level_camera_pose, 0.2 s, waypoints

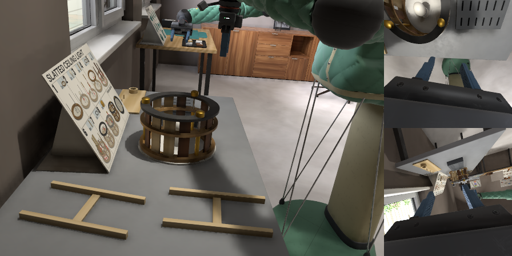R -43 286 1740, -8 42 -90, 100 -1 -9, 66. L 121 205 1094, 0 100 0, 18 0 98, 60. Camera 1259, 3 41 91, 100 -8 0
R489571685492542410600499491066 L530551523500600500518500598060

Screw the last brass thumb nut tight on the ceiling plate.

done
